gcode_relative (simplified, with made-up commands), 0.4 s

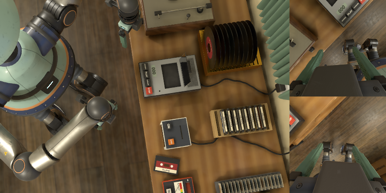R 410 29 171, 0 0 -100, 0 -100 0, 80. L 297 327 189, 6 -7 -100, 8 -99 8, 80. Camera 604 -7 1331, -11 15 -98, 81 59 0

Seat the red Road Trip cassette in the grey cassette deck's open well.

T2 G91 G1 X7.0 Y-9.4 Z-9.5 A-9.0 B-5.0 C5.8 S80.0
